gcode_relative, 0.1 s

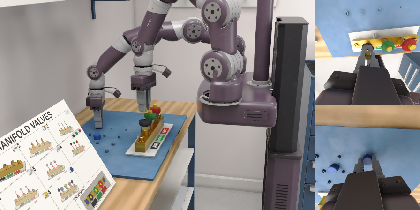R 586 -74 33, 0 0 -100, 22 -98 0, 27. L 342 72 164, 0 0 -100, -28 -96 0, 17. Base. Camera -32 1356 590, 23 -93 -30, -97 -24 -2

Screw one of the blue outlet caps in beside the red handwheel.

T1 G91 G1 X0.0 Y0.0 Z0.0 A0.0 B0.0 C0.0 S23.1
T2 G91 G1 X-0.1 Y0.2 Z-2.7 A0.0 B0.0 C0.0 S0.0
